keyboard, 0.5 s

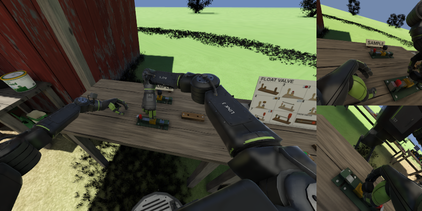R -32 462 411, -2 100 -1, 1 -1 -100, 26, tips 14 26 124, 24 67 125, 6 67 125, -10 42 56, -22 42 51. L -214 480 466, 76 64 -15, -20 1 -98, 34, tips 15 -22 124, 24 -72 126, 6 -72 126, -10 -41 66, -21 -40 60. Base. Head -18 43. Camera 537, 0 68 73, 100 0 0

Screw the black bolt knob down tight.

R> e10 x15 thumb 1 -4 2 index 0 1 1 middle 0 1 1
